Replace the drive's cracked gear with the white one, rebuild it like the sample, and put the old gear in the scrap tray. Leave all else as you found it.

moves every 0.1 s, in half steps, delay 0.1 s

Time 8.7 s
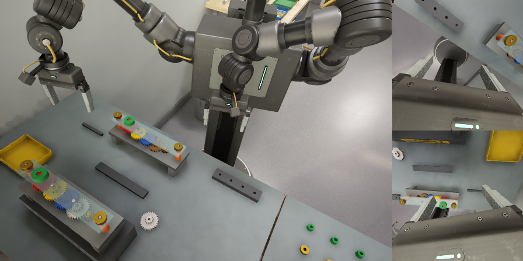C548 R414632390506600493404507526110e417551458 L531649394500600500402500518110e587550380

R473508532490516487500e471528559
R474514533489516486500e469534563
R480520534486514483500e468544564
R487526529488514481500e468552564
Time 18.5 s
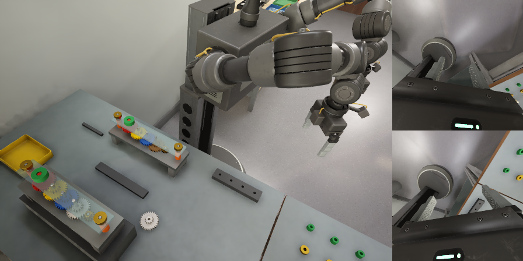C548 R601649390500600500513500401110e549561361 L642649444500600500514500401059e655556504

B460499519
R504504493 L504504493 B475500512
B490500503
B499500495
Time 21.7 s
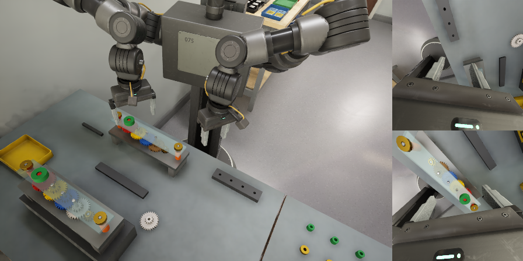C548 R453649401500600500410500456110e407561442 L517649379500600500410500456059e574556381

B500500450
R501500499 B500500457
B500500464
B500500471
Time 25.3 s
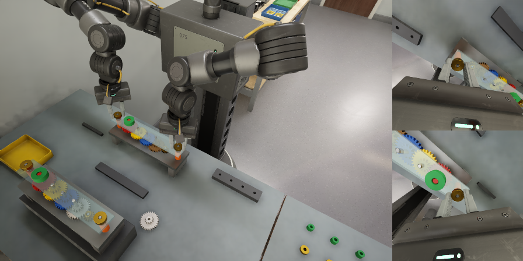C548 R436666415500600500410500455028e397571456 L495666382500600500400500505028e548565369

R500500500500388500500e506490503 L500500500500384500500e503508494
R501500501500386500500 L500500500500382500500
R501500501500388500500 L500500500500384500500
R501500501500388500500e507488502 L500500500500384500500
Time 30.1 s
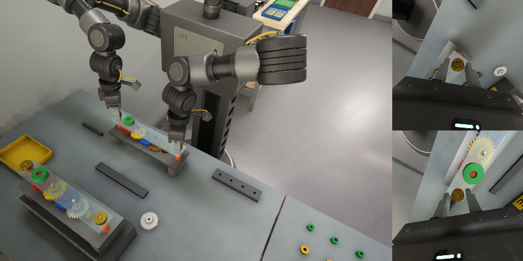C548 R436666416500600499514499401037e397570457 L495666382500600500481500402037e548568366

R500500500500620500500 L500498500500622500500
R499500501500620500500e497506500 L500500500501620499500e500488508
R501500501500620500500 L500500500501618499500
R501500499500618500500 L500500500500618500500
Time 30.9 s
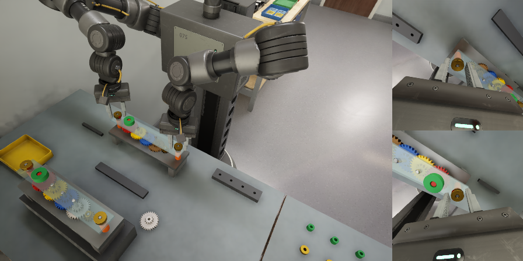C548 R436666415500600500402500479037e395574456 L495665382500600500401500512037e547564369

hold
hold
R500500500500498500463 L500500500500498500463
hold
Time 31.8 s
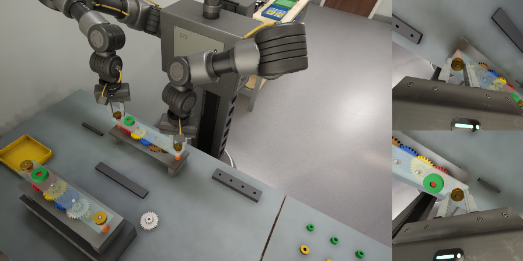C548 R436666416500600500402500479028e395574456 L495665382500600500401500512028e547564369

R500498500500452500500 L500500500500452500500
R500498500500408500500e506490503 L500498500500406500500
R500498500500382500500 L500498500500382500500
R500498500500378500500 L500498500500378500500
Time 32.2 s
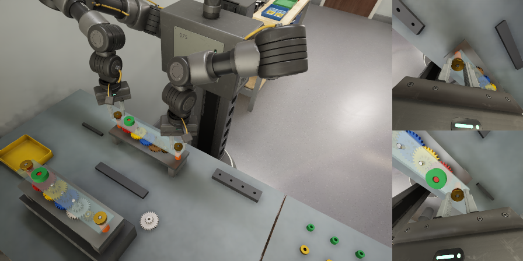C548 R436666416500600500420500440028e396572456 L495665382500600500405500469028e548566368

R501498501500378500500e507488502 L500498500500378500500e501506496
R501498501500378500500 L500498500500378500500
R501498501500378500500 L501498501500378500500
R501498501500378500500e507488502 L501498501499380499500
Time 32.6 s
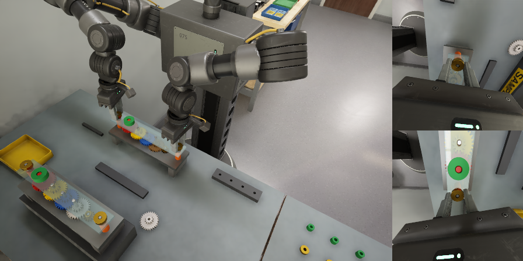C548 R436666415500600500495500400028e397571457 L494665382500600500462500407028e549568366

R501498501500376500500 L501498501499376499500
R501498501500376500500e508486503 L501498501500376500500e500506497
R501498501500380500500 L501498501500378500500
R501498501500378500500 L501500501500378500500
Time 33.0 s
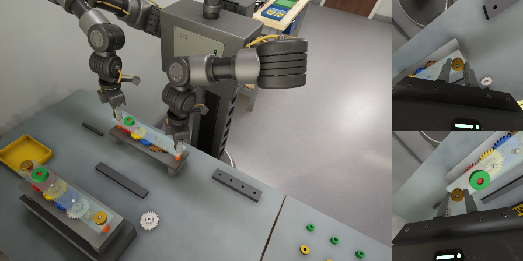C548 R436666415500600500573500432028e399568457 L494665382500600500547500412028e549570365

R500498503500378500500e508488503 L501498501499378499500e499506496
R500498503500378500500 L500498503499378499500
R500498503500378500500 L500498503499378499500
R500498503500378500500e508488503 L500498503500378500500e499506496
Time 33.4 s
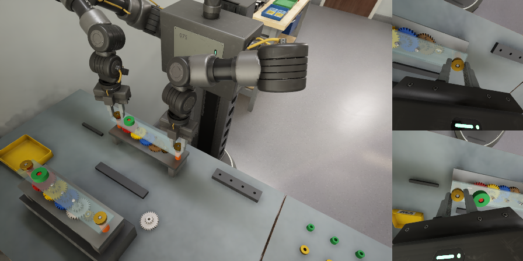C548 R436666415500600500600500501028e400566457 L495665382500600500595500469028e549572364

R500498503500378500500 L500498503500378500500
R500498503500376500500 L500498503500376500500
R500498503500376500500e508488503 L500498503500376500500e499508496
R499498501500378500500 L500498503500378500500
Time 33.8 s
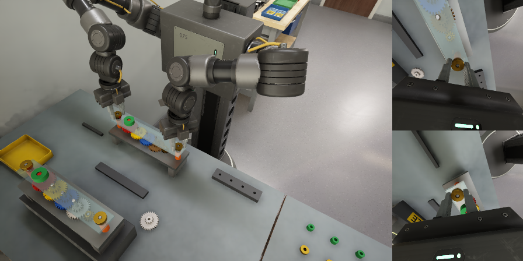C548 R436665415500600500563500578028e401565457 L495665382500600500585500553028e549574363

R499498501500378500500e511486503 L500498503500378500500
R499498501500378500500 L499498501500378500500
R499498501500376500500 L499498501500376500500e500506497
R499500501500386500500 L499500501500386500500
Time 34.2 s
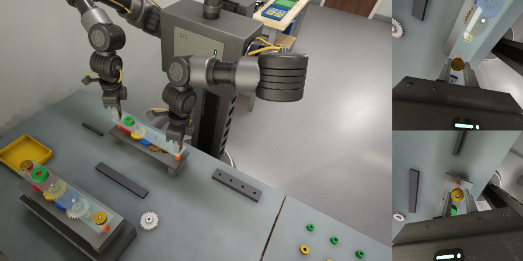C548 R436665415500600500471500596028e404562458 L495665382500600500504500600028e549576362

R499500501500426500500 L499500501500426500500
R499500501500470500500 L499500501500470500500
hold
hold
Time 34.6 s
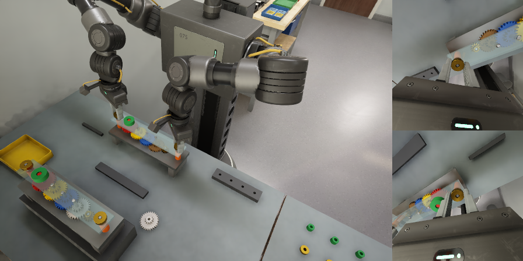C548 R436665415500600500433500574028e404561458 L495665382500600500461500592028e549577361

hold
hold
hold
R497500503
hold
hold
R499500501
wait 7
R499500501500512500515 L499500501500512500514
R497500503500528500509 L499500501500528500509
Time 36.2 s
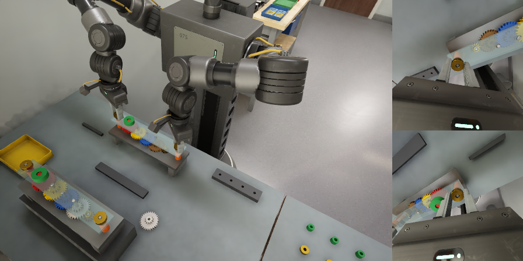C548 R436665415500600500435500576028e404561458 L495665382500600500464500593028e549577361

R497500503500564500500 L499500501500564500500
R499498501500598500500 L499500501500598500500
R501498499500616500500e492508500 L500498500500616500500e498488507
R501500499500620500500 L501498499500620500500
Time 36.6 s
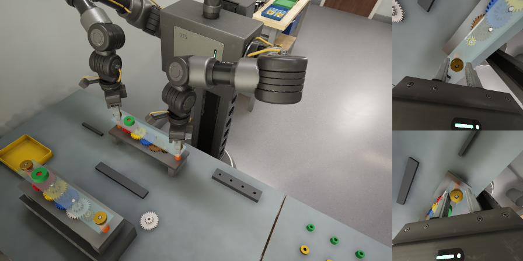C548 R436665416500600500490500600037e402563458 L494665382500600500524500597037e549576362

R501500499500618500500e492508500 L500500500500620500500
R500500500500620500500 L500500500500620500500
R499500501500620500500 L500500500500620500500e498488507
R500500500500620500500 L500500500500620500500
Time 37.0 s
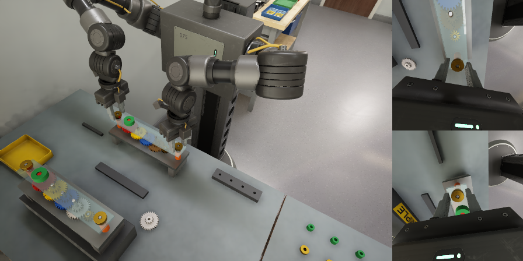C548 R436665416500600500568500573037e400565458 L494665382500600500589500547037e549574363

R501500501500622500500e494506500 L501500501500620500500
R501500501500620500500 L500498500500620500500
R500500500500620500500 L500498500500620500500e500488506
R500500500500620500500 L500500500500620500500
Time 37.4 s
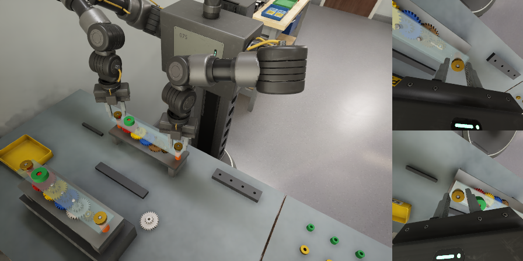C548 R436665416501600500600499497037e399567458 L494665382500600500593500464037e549572364

R500500500500620500500e496508499 L500500500500620500500
R500500500500622500500 L500500500500622500500e501488507
R500500500500620500500 L501500501500620500500
R500500500500620500500 L501500501500620500500
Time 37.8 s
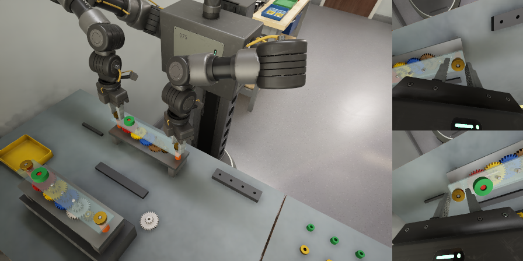C548 R436665416501600500563499422037e397569457 L495665382500600500534500406037e548570366

R500500500500620500500e496508496 L500500500500620500500e500490506
R500500500501618501500 L499500499500618500500
R501500501500620500500 L500498500501620499500
R501500501500620500500e494510500 L501498501501620499500e498488507
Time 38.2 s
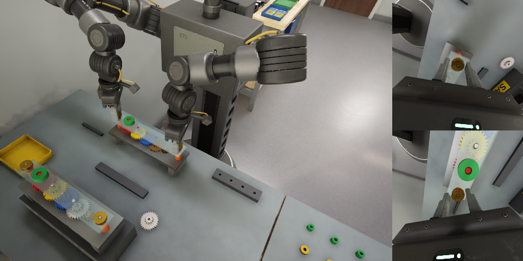C548 R436665416500600500482500402037e396571457 L495665382500600500451500413037e548568366

R500500500501620499500 L500500500501618501500
R500498500501620499500 L500500500500620500500
R500500500500618500500e496508499 L500500500500620500500e497488508
R500500500500610500500 L500500500500610500500
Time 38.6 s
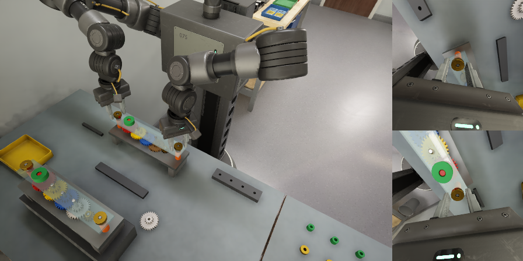C548 R436665416500600500420500440037e395573457 L495665382500600500405500470037e548567367

R501500501500572500500 L500500500500572500500
R501500501500530500500
R500500500
hold
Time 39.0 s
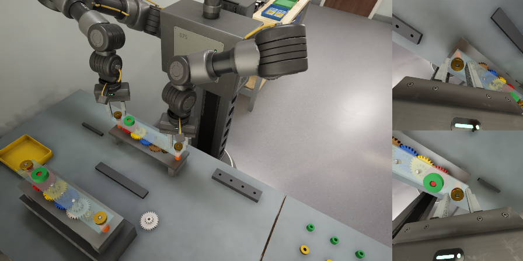C548 R436665416500600500402500479037e395574456 L494665382500600500401500512037e548565369

L500500500500500500500
hold
hold
R503500500
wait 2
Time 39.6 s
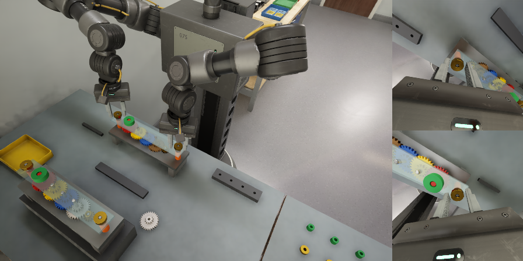C548 R436665416500600500402500479037e395574456 L494665382500600500401500512037e548565369

hold
R500500500500500500463 L501498501500500500463
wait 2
L500500500
hold
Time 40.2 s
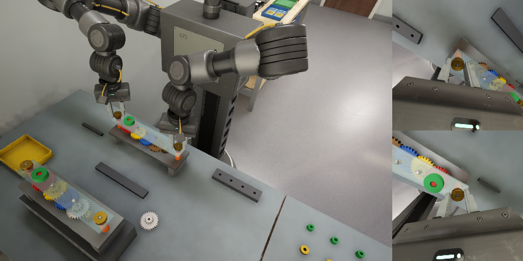C548 R436665416500600500402500479029e395574456 L495665382500600500401500512029e548565369

hold
R500500500500492500500 L500500500500492500500
R500500500500452500500 L500500500500452500500
R500500500500408500500e506488503 L500500500500406500500e501506496
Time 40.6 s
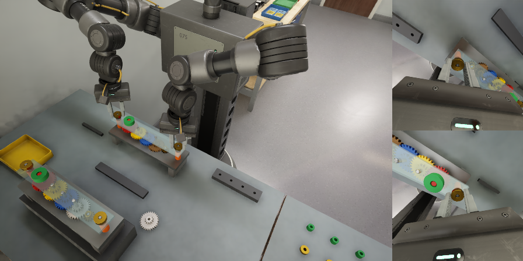C548 R436665416500600500403500474029e395574456 L495665382500600500400500507028e548565369

R500498500500382500500 L500500500500382500500
R501498501500378500500 L500500500500378500500
R501498501500378500500e507488502 L500500500500378500500e502508493
R501498501500378500500 L500500500500378500500
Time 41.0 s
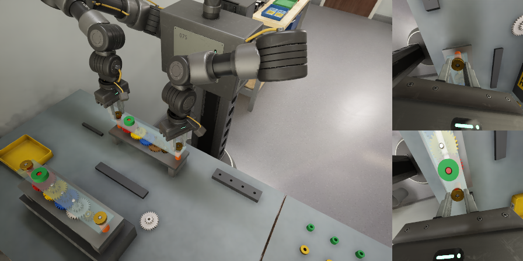C548 R436665415500600500463500407029e396572457 L494665382500600500434500424028e548567367

R501500501500378500500 L500500500500378500500
R501500501500378500500e507488502 L501500501500378500500e503510494
R501500501500378500500 L501500501500378500500
R501500501500376500500 L501500501500376500500
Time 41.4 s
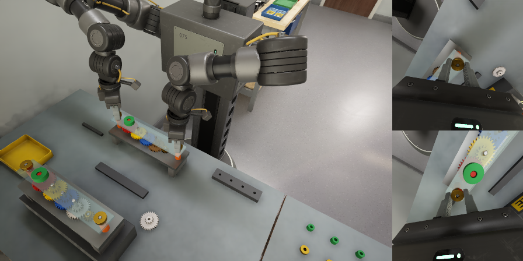C548 R436665415500600500547500412029e398569457 L494665382500600500516500401028e549569366

R501500504500378500500e507488502 L501500501500378500500e501508496
R501500504500378500500 L501500501500378500500
R501500504500378500500 L501500501500378500500
R501500504500376500500e507490502 L500500503500376500500
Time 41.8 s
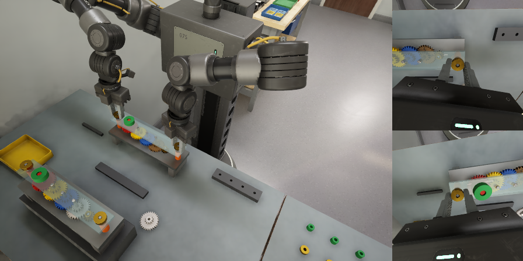C548 R436665415500600500598500479029e399567457 L494665381500600500586500448028e549571364

R500500503500376500500 L500500503499376499500
R500500503500376500500 L500500503500376500500e496508499
R500500503500378500500 L500500503500378500500
R500500503500378500500e510486502 L500500503500378500500
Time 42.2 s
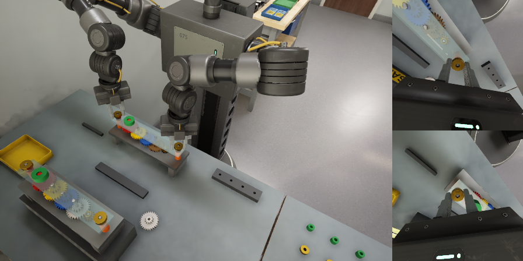C548 R436665415500600500585500553029e400566457 L495665381500600500597500523028e549573363

R499500504500378500500 L500500503500378500500
R499500504500378500500 L499500504500378500500e499508496
R499500504500376500500 L499500504500376500500
R497500503500378500500e511488503 L497500503500376500500e500508497
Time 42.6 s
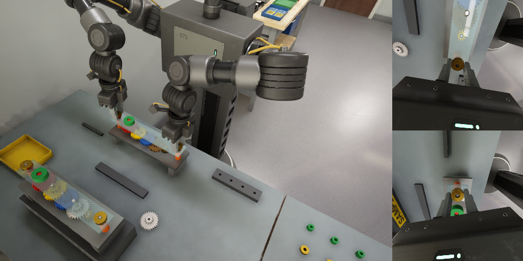C548 R436665415501600500503500600029e402563458 L495665382500600500535500594028e549575362

R499500501500380500500 L497500503500378500500
R499500501499384501500 L499500501500386500500
R499500501500426500500 L499500501500428500500
R499500501500472500500
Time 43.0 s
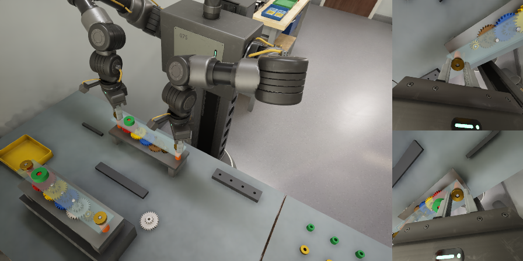C548 R436665415500600500437500578029e404562458 L495665382500600500466500594028e549577362

L499500501500494500500
hold
hold
R499500501500512500514 L499500501500512500515e499496501
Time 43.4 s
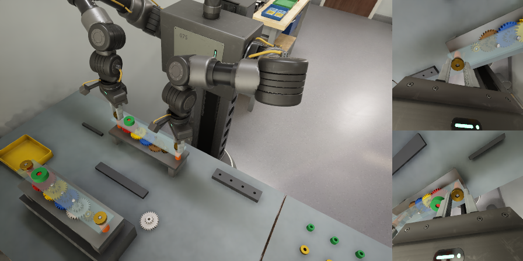C548 R436665416500600500433500574029e404561458 L495665382500600500460500592028e549577361

R499500501500530500509 L499500501500530500508
R499500501500566500500 L499500501500566500500
R500500500500598500500e494504500 L499500501500598500500e500490506
R500498500500614500500 L500500500500614500500
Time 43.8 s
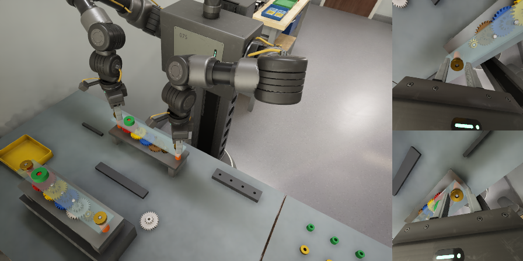C548 R436665416500600500470500595038e403562458 L494665382500600500502500600036e549576362

R500498500500620500500 L501500499500620500500
R500500500500620500500e492510500 L500500500500620500500e501488504
R500502500500620500500 L500500500500620500500
R500500500500622500500 L500500500500622500500
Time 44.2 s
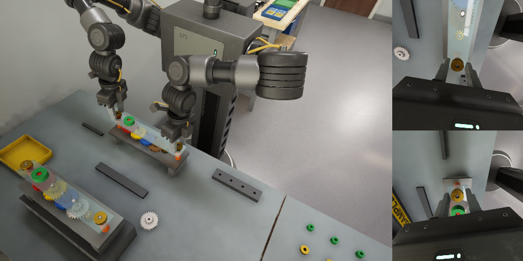C548 R436665416500600500552500586038e401564458 L495665382500600500577500564036e549574363

R501500501500620500500e492508500 L500500500500620500500e500490506
R500500500500618500500 L500500500500618500500
R500500500500618500500 L500498500500620500500
R500500500500620500500e493510498 L500498500500620500500e501488507
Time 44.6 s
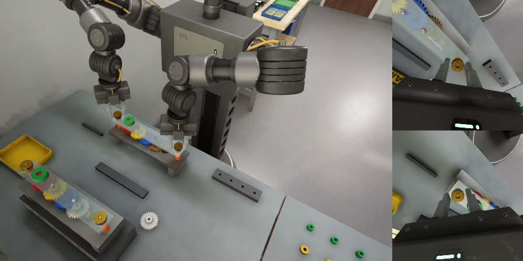C548 R436665416501600500596500527038e400566458 L495665382500600500600500495036e549572364

R500500500500620500500 L500500500500618500500
R503500500500618500500 L501500501500618500500
R501500501500620500500e496508499 L500500500500620500500e500490506
R500500500500620500500 L500500500500620500500
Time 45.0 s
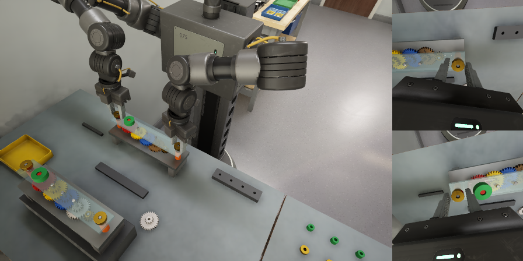C548 R436665416500600500577499436038e398569457 L495665382500600500553500415036e549570365

R500498500500618500500 L500500500500620500500
R500500500500620500500e494508497 L500500500501620499500e498490507
R500500500500622500500 L500500500501620499500
R500500500500620500500 L500500500500620500500
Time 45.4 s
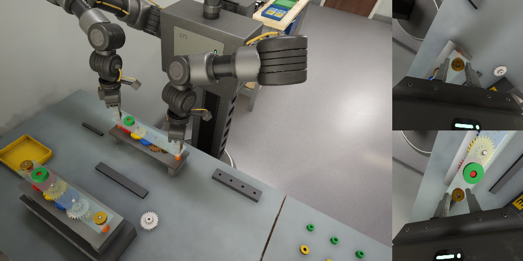C548 R436665416500600499503499400038e397570457 L495665382500600500471500404036e548568366

R500500500501620499500e494510497 L500498500501620501500e501488507
R500500500501618499500 L500498500500618500500
R501500501500620500500 L500500500500620500500
R501500501500620500500e497508497 L501500501500620500500
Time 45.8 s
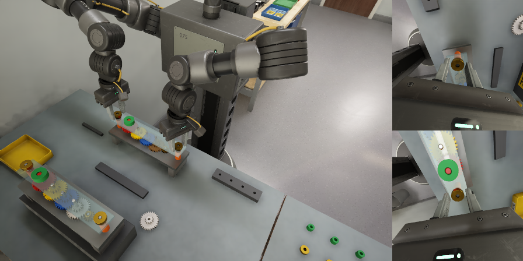C548 R436665416500600500426500432038e395573456 L494665382500600500408500460036e548566368

R500500500500612500500 L501500499500612500500
R500498500500572500500 L501500499500572500500
R500500500500528500500 L500500500500530500500
hold
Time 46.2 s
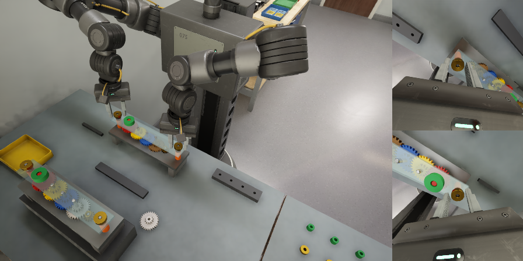C548 R436665416500600500402500479038e395574456 L495665382500600500401500512036e548565368

hold
R501500501500500500463 L499500501500498500463
hold
hold
hold
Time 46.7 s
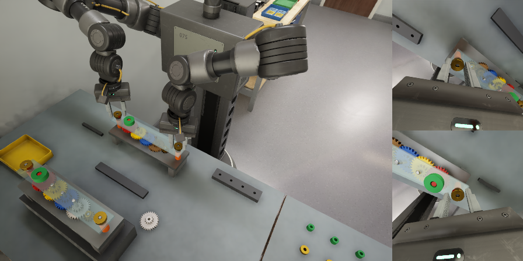C548 R436665416500600500402500480029e395574456 L495665382500600500401500512029e548565368

hold
hold
R500500500501492499500 L500500500500492500500
R500500500501452499500 L500500500500452500500e503498500
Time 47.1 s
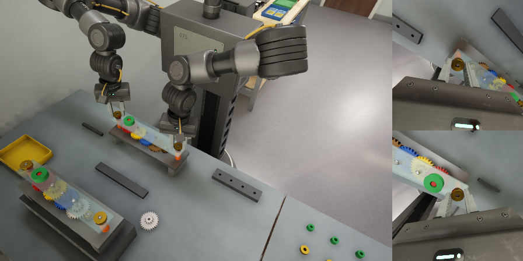C548 R436665416500600500402500478029e395574456 L495665382500600500401500510029e548565368

R500500500500406500500 L500500500500408500500
R500500500500384500500e506488503 L500500500500384500500
R501500501500378500500 L500500500500378500500
R501500501500376500500 L500500500500376500500e503508494
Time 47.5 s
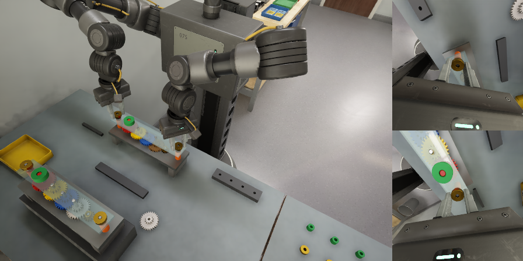C548 R436665416500600500444500417029e396572457 L495665382500600500420500440029e548567367

R501500501500378500500 L500500500499378501500
R501500501500376500500e506488503 L500500500499376501500
R501500501500378500500 L501500501500378500500
R503500503500378500500 L501500501500378500500
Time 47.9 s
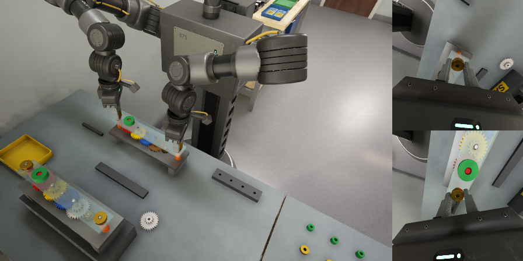C548 R436665415500600500526500403029e397570457 L494665382500600500494500400029e549569366

R503500503500376500500e508488503 L501500501500376500500e501506496
R503500503500376500500 L501500501500376500500
R501500504500376500500 L501500501499378499500
R501500504500380500500e507488502 L500500503499380499500
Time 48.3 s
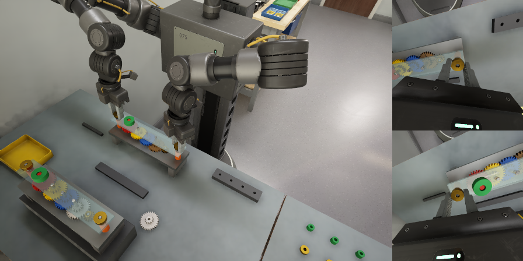C548 R436665415500600500591500459029e398568457 L495665382500600500573500431029e549571365

R501500504500378500500 L500500503500378500500
R501500504500378500500 L500500503500376500500e500506497
R501500504500378500500 L500500503500378500500
R499500504500378500500e510488502 L500500503500378500500
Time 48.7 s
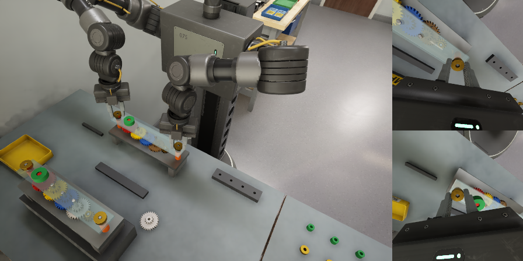C548 R436665415501600500595500533029e400566458 L495665381500600500600500501029e549572364

R499500504500376500500 L500500503500378500500
R499500504500376500500 L500500503500376500500
R499500504500378500500 L500500503500378500500e500508497
R499500504499378501500 L500500503500378500500
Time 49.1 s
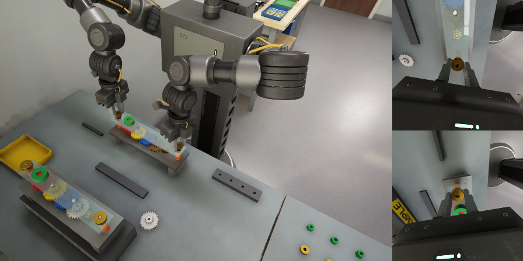C548 R436665415501600500525500597029e401564458 L495665382500600500555500583029e549574362

R497500503499376501500e513484502 L499500501500376500500
R497500503500378500500 L499500501500376500500
R499500501500386500500 L499500501500386500500
R499500501500424500500 L499500501500424500500
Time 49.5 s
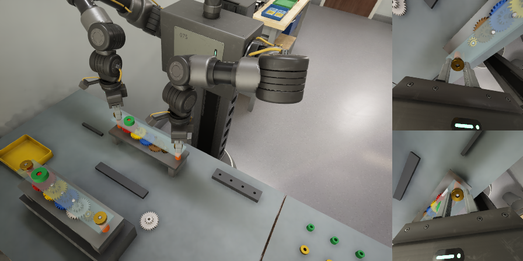C548 R436665415501600500451500587029e403562458 L495665382500600500482500598029e549576362

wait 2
L499500501500500500500
hold
R499500501500502500515 L499500501500502500514
R499500501500512500508 L499500501500512500508e499492504
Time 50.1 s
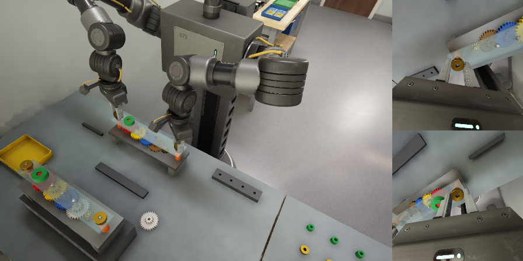C548 R436665416501600500433500575029e404561458 L495665382500600500461500592029e549577361

R499500501500528500500 L499500501500528500500
R499500501500564500500e499502501 L499500501500566500500
R500500500500600500500 L500500500500602500500
R501498499500618500500 L501498499500618500500
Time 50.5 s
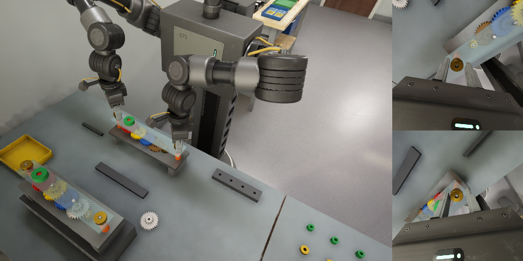C548 R436665416501600500460500592037e403562458 L494665382500600500493500600037e549576362

R501498499500624500500 L501498499500624500500e500488506
R500500500500624500500 L500500500500624500500
R499502501500624500500e494508497 L500500503500624500500
R500500500500622500500 L501500501500624500500
